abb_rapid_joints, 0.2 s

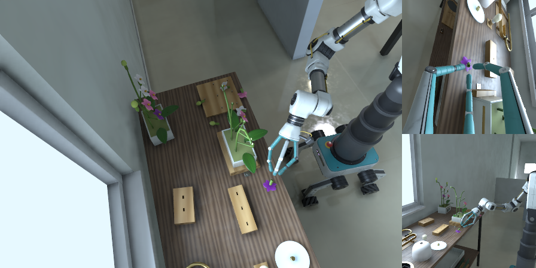R joints 29 17 -62 108 20 -56 77, 557 180 56, 46 62 -64, 89 -26 38, 24, tips 0 -18 199, 16 9 199, -16 9 200. Torso joints 403. Base. Camera 812 496 1079, 1 -48 -88, -98 18 -10
MoveAbsJ [28.9,16.8,-62.3,107.8,20.4,-56.2,77.1], vmax, fine, tool0;
g_MoveTo 23.6;
Set_thumb [0.0,-18.2,199.4];
Set_index [15.9,8.9,199.3];
Set_middle [-15.6,9.4,199.9];
Set_torso [402.8];
Set_base [0.0,0.0,0.0];

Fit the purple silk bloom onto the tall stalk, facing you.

MoveAbsJ [29.4,15.0,-62.9,103.9,20.2,-53.9,76.0], vmax, fine, tool0;
g_MoveTo 23.5;
Set_thumb [0.0,-17.7,199.3];
Set_index [16.0,8.8,199.3];
Set_middle [-15.5,9.4,199.9];
Set_base [0.2,0.0,0.0];
